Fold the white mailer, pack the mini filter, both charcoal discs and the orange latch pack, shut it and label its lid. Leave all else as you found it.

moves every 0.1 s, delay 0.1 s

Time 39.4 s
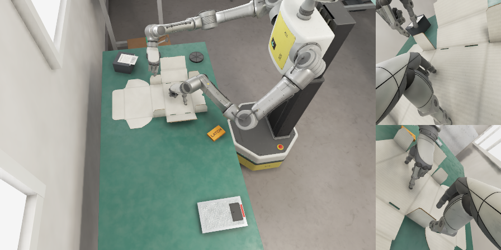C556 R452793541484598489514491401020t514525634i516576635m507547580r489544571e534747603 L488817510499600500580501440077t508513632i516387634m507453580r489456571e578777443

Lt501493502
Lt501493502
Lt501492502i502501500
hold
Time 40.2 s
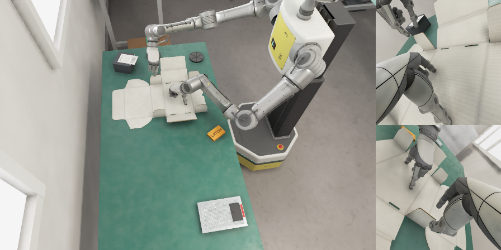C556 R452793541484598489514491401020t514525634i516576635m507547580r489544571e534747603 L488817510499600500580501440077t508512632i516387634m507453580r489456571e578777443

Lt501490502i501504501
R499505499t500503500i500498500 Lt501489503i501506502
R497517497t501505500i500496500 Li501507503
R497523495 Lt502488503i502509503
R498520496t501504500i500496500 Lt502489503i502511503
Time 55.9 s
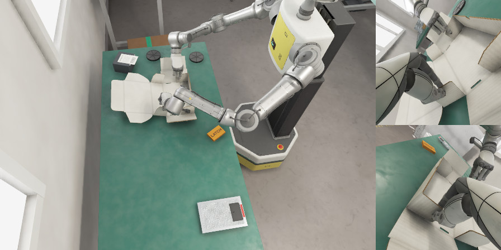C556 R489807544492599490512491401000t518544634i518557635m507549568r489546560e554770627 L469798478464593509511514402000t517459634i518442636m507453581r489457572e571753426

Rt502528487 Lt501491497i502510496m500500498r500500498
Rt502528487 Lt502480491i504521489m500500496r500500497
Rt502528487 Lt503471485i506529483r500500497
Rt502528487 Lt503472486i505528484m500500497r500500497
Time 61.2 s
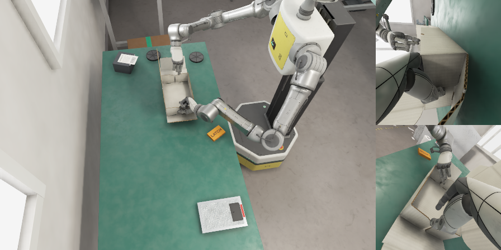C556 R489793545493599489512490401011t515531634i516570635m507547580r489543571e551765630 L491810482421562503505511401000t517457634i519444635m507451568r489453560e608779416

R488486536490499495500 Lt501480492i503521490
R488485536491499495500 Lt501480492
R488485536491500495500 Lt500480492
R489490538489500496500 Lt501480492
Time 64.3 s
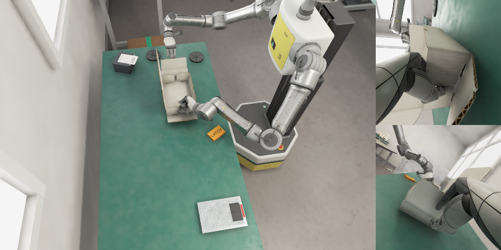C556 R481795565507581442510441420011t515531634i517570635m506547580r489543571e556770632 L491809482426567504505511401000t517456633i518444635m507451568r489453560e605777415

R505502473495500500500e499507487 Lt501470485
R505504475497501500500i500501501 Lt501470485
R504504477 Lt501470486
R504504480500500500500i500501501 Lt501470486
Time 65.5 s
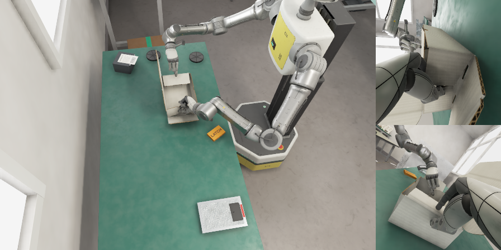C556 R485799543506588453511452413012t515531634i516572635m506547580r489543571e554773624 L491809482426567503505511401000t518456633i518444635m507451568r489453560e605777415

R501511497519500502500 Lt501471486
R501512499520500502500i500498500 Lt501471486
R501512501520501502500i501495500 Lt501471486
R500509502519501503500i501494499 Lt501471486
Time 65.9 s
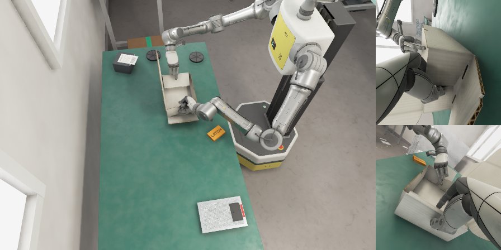C556 R485803542503598481512480403014t515531634i515576636m506547580r489543571e549767622 L491809482426567504505511401000t518456633i518444635m507451568r489453560e605777415

R501507501517500503500t500498500i501495499 Lt501471486
R500505500515500502500i501495498 Lt501471486
R500504499512500501500i501496499 Lt500471486i506532482
R501504499511500501500i500496499 Lt500471486
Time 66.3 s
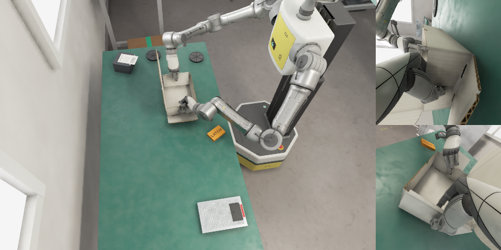C556 R485806543500600504512504401014t515529634i517573635m506547580r489543571e545763619 L491809482426567504505511401000t518456633i518444635m507451568r489453560e605777415

R501505499512500501500 Lt500471486
R501506498515500502500 Lt500471486
R501506496517500502500 Lt500471486
R501505495518500502500 Lt500471486
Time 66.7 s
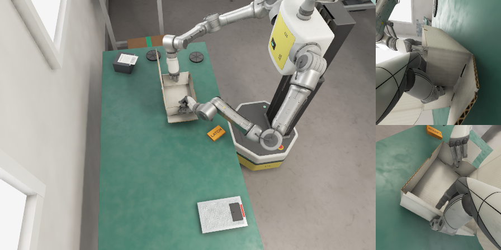C556 R485808542498598520512520403014t515529634i516571635m506547580r489543571e543761615 L491809482426567504505511401000t518456633i518444635m507451568r489453560e605777415

R501505496517500502500i500499500 Lt500471486i506532481
R501503498511500502500t500507499i500497500m500500499r500500499 Lt500471486
Rt501511498i501494499m500500497r500500497 Lt500471486
Rt502514497i501493498m500500496 Lt500471486
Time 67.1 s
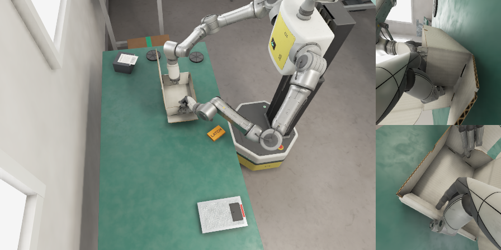C556 R485809541495591541511542410016t515526634i517570635m506547579r489543570e539757607 L491809482426567504505511401000t517456633i518444635m507451568r489453560e605777415

Rt501514497i501492498r500500497 Lt500471486
Rt501513497i501491497m500500497r500500497 Lt500471486
Rt501512497i501490497m500500497r500501497 Lt500471486
Rt501513497i501489497 Lt500471486
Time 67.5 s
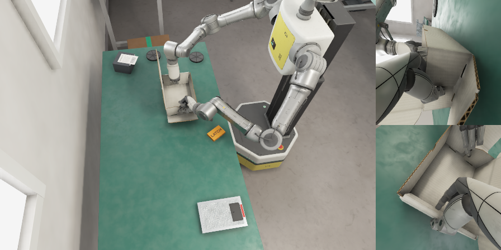C556 R485809542495591541511541410011t515531633i517569635m506547576r489544567e539758607 L491809482426567504505511401000t517456633i518444635m507451568r489453560e605777415

Rt501513497i502489497 Lt500471486
Rt501514497i502489497 Lt500471486
Rt501515496i502488496m500500499 Lt500471486
Rt501516496i501487496r500501499 Lt500471486
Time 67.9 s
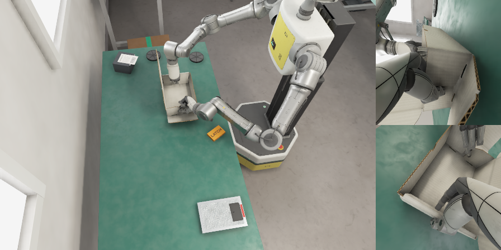C556 R485809542495591541511541410009t516532633i518567634m507547573r489544565e539758607 L491809482426567504505511401000t517456633i518444635m507451568r489453560e605777415

Rt501517495i502486495 Lt500471486
R501499501495500499500t501517495i502486495m500500499 Lt500471486
R501498503489500499500t501518495i502486495r500500499 Lt500471486
R500498505487500499500t501519494i502484494m500501499 Lt500471486
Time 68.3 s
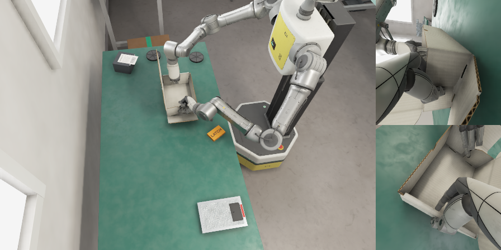C556 R485809542496593536511536408005t516534632i518565633m507547572r489545564e541759611 L491809482426567504505511401000t517456633i518444635m507451568r489453560e605777415

R500497505486500498500t502520494i503483494m500501499r500500499 Lt500471486
R500496505486500498500t501520493i503482493 Lt500471486
R500495505487500499500t501521493i503481493m500500499r500500499 Lt500471486
R500496503492500499500t502524491i503481492 Lt500471486
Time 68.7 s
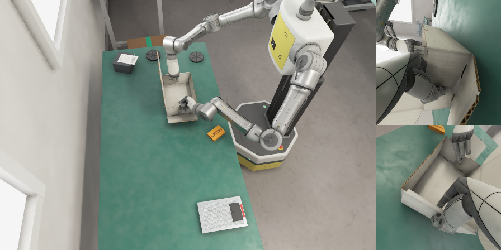C556 R485808542498599517512517402003t516536633i518561633m507549571r489545563e544762617 L491809482426567504505511401000t517456633i518444635m507451568r489453560e605777415

Rt502527490i503481492m500499498r500501499 Lt500471486
R501499500499500500500t503529489i504480492 Lt500471486
R501499500t503530488i504480491r500501499 Lt500471486
Rt503530487i504479490 Lt500471486
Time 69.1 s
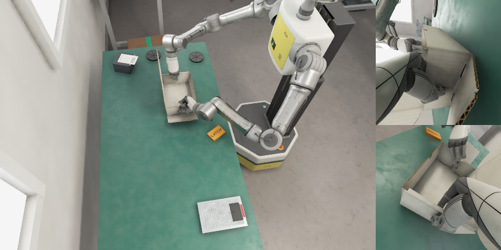C556 R484808543499599513512513402001t516536633i518560633m507549569r489546562e544762618 L491809482426567504505511401000t517456633i518444635m507451568r489453560e605777415

Rt503531486i504478489m500500499r500500499 Lt500471486
Rt502524491i503483493 Lt500471486
Rt500508498i500494498m500500501 Lt500471486
Rt500499500i499500500r500500501 Lt500471486
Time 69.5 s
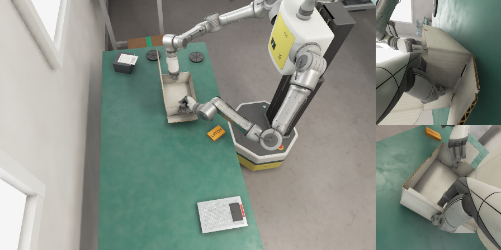C556 R484808543499599512512512402001t516537633i518560634m507549568r489546561e544762618 L491809482426567504505511401000t517456633i518444635m507451568r489453560e605777415

R501499500t500499500i500500499m500500501 Lt500471486
Rt500500499i500500499 Lt500471486
Rt500500499i500500499 Lt500471486
Rt500499500i500501500 Lt500471486
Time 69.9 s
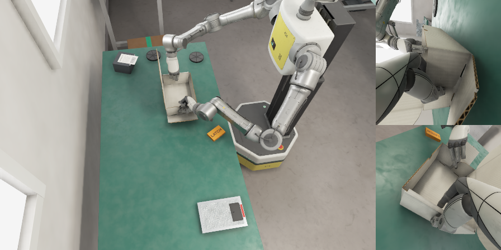C556 R484808543499599512512512401006t516533634i517563634m507549569r489546562e544762618 L491809482426567504505511401000t517456633i518444635m507451568r489453560e605777415

Rt499496500i499505500m500499503r500499502 Lt500471486i506532481
Rt499495500i499508501m500500504r500498505 Lt500471486
Rt499497500i499509501m500498508r500499506 Lt500471486
Ri500507501m500499506r500499506 Lt500471486
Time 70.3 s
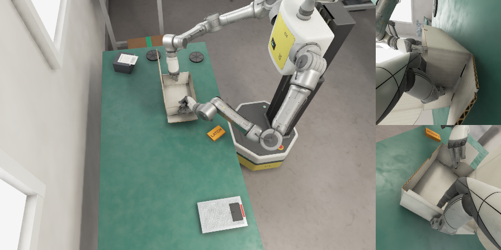C556 R484807543499599512512512401014t515529634i516571634m507549573r489545565e544762618 L491809482426567504505511401000t517456633i518444635m507451568r489453560e605777415

R502501500505500501500t500500501i500504501m500500503r500499504 Lt499471486
R503502499509500501500m500500503r500499503 Lt499471486
R503502498511500501500m500500503 Lt499471486
R503501498512501501500i499498500m500500502 Lt499471486
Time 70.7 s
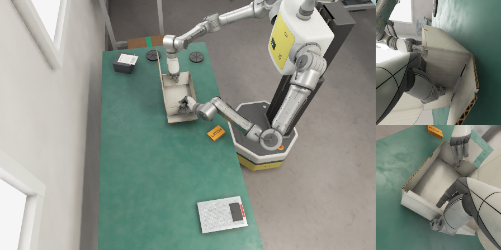C556 R485808543498598518512519402018t515529634i516577636m507548577r489544570e543762616 L491809482426567504505511401000t517456633i518444635m507451568r489453560e605777415

R503503496515501502500i499497500m500500502 Lt499471486
R502504496516500502500i500496500 Lt499471486
R502502498511500501500i500496500 Lt499471486
R501500499t501505499i501495499 Lt499471486
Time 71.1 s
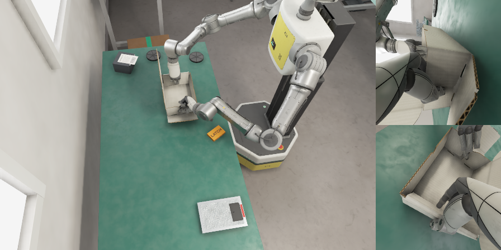C556 R486809542496591541510541409018t515528635i516576636m507547580r489544571e540758608 L491809482426567504505511401000t517456633i518444635m507451568r489453560e605777415

R501500500t501511498i501492498m500500497r500500498 Lt499471486
Rt502514497i502490498r500500497 Lt499471486
Rt502523493i503481494m500500496r500500497 Lt499471486
Rt503531488i504472489m500500497r500500497 Lt499471486
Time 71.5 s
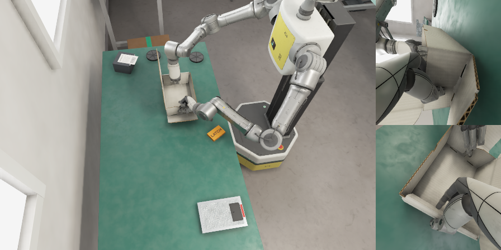C556 R486809542496591542510542410012t515531634i516571635m507547578r489544569e540758608 L491809482426567504505511401000t517456633i518444635m507451568r489453560e605777415

Rt502528488i504474489m500500497r500500497 Lt499471486
Rt502525489m500500497r500500497 Lt499471486
Rt502525489i504481492m500500497r500500497 Lt499471486
Rt502525489m500500497r500501497 Lt499471486
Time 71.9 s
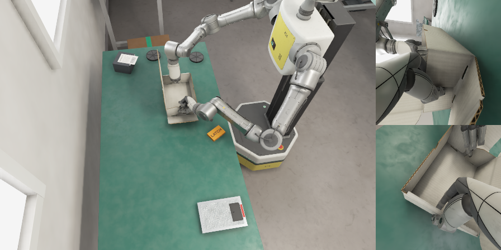C556 R486809542496591542510542410000t517540632i518561632m507547574r489544565e540758608 L491809482426567504505511401000t517456633i518444635m507451568r489453560e605777415

Rt502525489i503480491m500500497r500501497 Lt499471486
Rt502525489m500500497 Lt499471486
R501500499501499500500t502525489i498479491m500500497r500501498 Lt499471486
R501500500500499500500t503525489m500501498 Lt499471486i506533481
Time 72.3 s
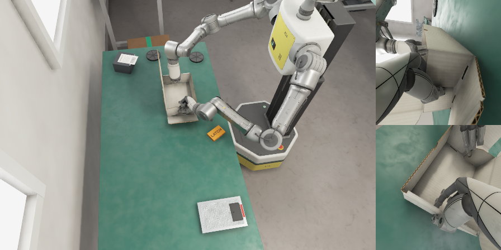C556 R486809542496591541510541409000t517540632i525561633m507547570r489545562e540758609 L491809482426567503505511401000t517456633i518444635m507451568r489453560e605777415

R501499501495499499500t503525489m500501498r500501499 Lt499471486
R501498503490499499500t504525489r500501499 Lt499471486
R500497505488499499500t504526488i499480490 Lt499472486
R500497506487500498500t505528488i500477489 Lt499472486
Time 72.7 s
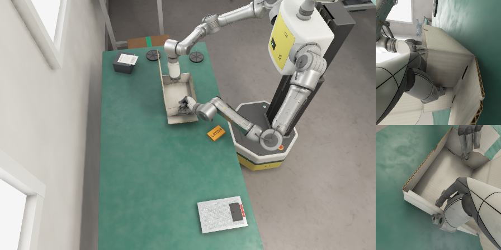C556 R486809542496595531511531406000t517540632i522561633m507549567r489546560e542760613 L491809482426567504505511401000t517456633i518444635m507451568r489453560e605777415

R500496506487500498500t505529487i500479490 Lt499472486
R500495505487500499500t506530486i504482492 Lt499472487
R500496503491500499500 Lt499472487
Rt506531486i498481490 Lt499472487
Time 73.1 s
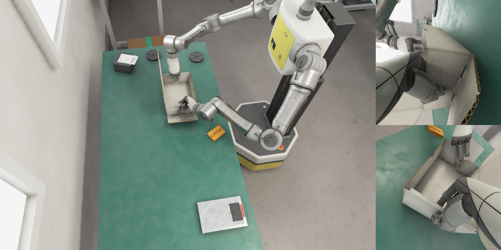C556 R485808543498599514512514402000t517539633i527558633m507550567r489546560e545763619 L491809482426568504505511401000t518456633i518444635m507451568r489453560e605777415

Rt507531486i493480489 Lt499472487
R501498500t508532485 Lt499471487
Rt508532485i500482491 Lt499471487
Rt508532484i501483492 Lt499471486
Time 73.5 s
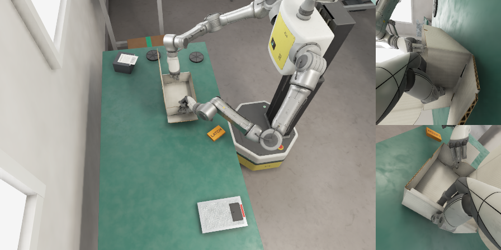C556 R485808544499599512512512401000t517539633i520558632m507550566r489546560e545763619 L491809482426568504505511401000t517456633i518444635m507451568r489453560e605777415

R500499501498500500500t508528487i502487494 Lt499471486
R500500502492501499500t508525489i502490496e504502507 Lt499471486
R501501503485501498500t507523491i500491497 Lt499471486
R501503504484500499500t508521492i501494498 Lt499471486
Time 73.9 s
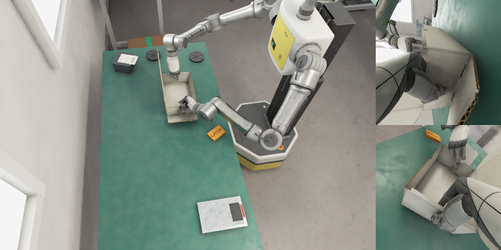C556 R485808544500600508512508401000t517538633i518558632m507550566r489546560e546763620 L491809482426568504505511401000t517456633i518444635m507451568r489453560e605777415

R501508505487500499500t507521492i500496498 Lt499471486
R500512504t508521492i500498499 Lt499471486
R500515503t502519493i502491496 Lt499471486
R500516503t502519493i502491496 Lt499471486
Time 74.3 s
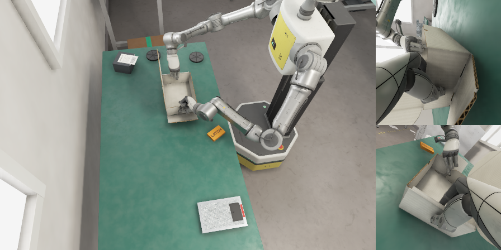C556 R485808543500600491513492401003t516536634i518559633m507551567r489546560e549766623 L492809482426567504505511401000t517456634i518444635m507451568r489453560e605777415

Rt502519494 Lt499471486
R501515504499501498500t502519494i501494498 Lt499471486
Rt502519494 Lt499471486
Rt502519494 Lt499471486
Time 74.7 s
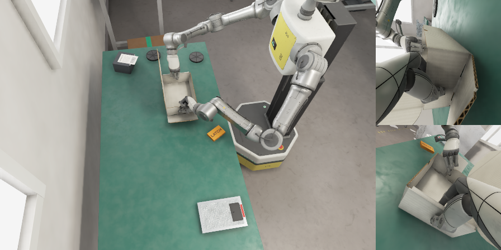C556 R485808543499600492512492401002t516535634i519556632m507550566r489546560e549766623 L492809482426567504505511401000t517456634i518444635m507451568r489453560e605777415

Rt502519494 Lt499471486
R500515505t502519494 Lt499471486
R500517506t502519494 Lt499471486
R500519506t502519494 Lt499471486
R500520506t502519494 Lt499471486
Rt502519494 Lt499471486
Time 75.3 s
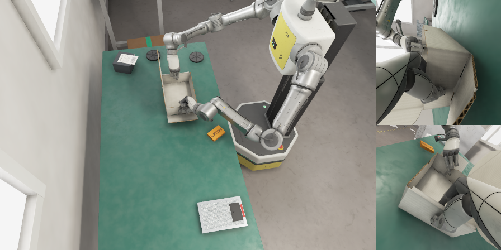C556 R485808543499600492512492401002t516535634i519556632m507550566r489546560e549766623 L492809482426567504505511401000t517456634i518444635m507451568r489453560e604777415

Rt502519494 Lt499471486
Rt502519494 Lt499471486
Rt502519494 Lt499471486
Rt502519494 Lt499471486
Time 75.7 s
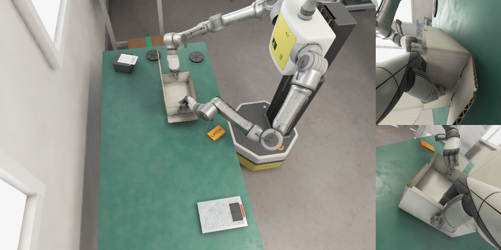C556 R485808543499600492512493401002t516535634i519555632m507550566r489546560e549766623 L492809482426567504505511401000t517456634i518444635m507451568r489453560e604777415

R501518506499501497500t502523492i501492496 Lt499471486
R501511505503501498500t504532487i503484491m500498502 Lt499471486
R502504504507501498500t504533486i503483490 Lt499472486
R502500502509500499500t504534486i504481490 Lt499472486
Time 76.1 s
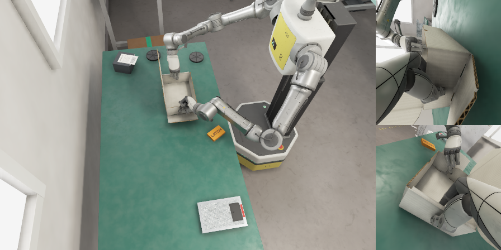C556 R485808544499600499512499401000t516537634i518556632m507550566r489546560e547765622 L491809482426567504505511401000t517456633i518444635m507451568r489453560e605777415

R502498500509500500500t503532486i504479489 Lt499472486
R502496500t503531487 Lt499472487
R502496501498500499500t503530486 Lt499472487
R501497502t503530486i504477488 Lt499472487
